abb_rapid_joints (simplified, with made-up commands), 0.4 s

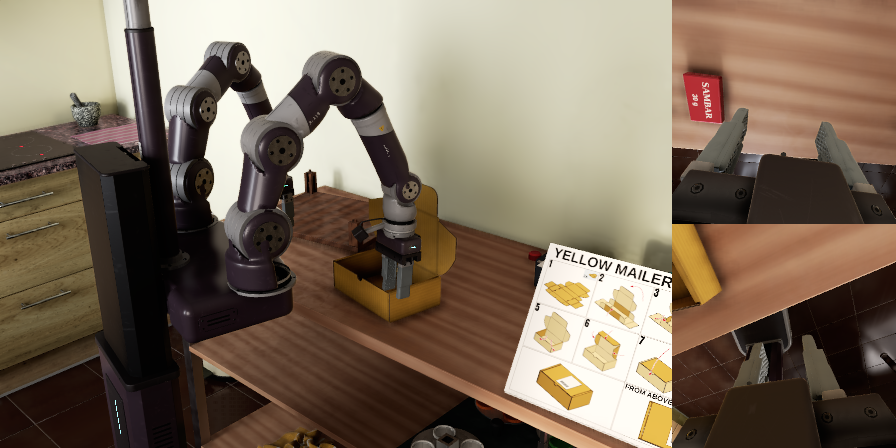R joints 5 14 23 118 0 28 -5, 353 -215 143, -6 0 -100, 0 -100 0, 40. L joints 28 16 32 104 3 26 -22, 366 348 120, 2 -1 -100, 16 -99 2, 76. Torso joints 764. Base. Camera -476 -1386 845, 47 80 -36, 85 -52 -3
T_ROB_R: MoveAbsJ [5.2,13.6,23.5,118.0,-0.3,28.5,-5.0], v10, fine, tool0;
T_ROB_R: g_MoveTo 40.0;
T_ROB_L: MoveAbsJ [28.4,15.9,32.4,104.5,3.0,26.2,-21.8], v10, fine, tool0;
T_ROB_L: g_MoveTo 75.9;
Set_torso [763.5];
Set_base [0.0,0.0,0.0];

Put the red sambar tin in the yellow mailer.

T_ROB_R: MoveAbsJ [5.1,13.7,23.5,117.9,-0.6,28.6,-4.7], v10, fine, tool0;
T_ROB_L: MoveAbsJ [42.2,23.4,33.0,98.5,0.5,24.6,-31.6], v300, fine, tool0;
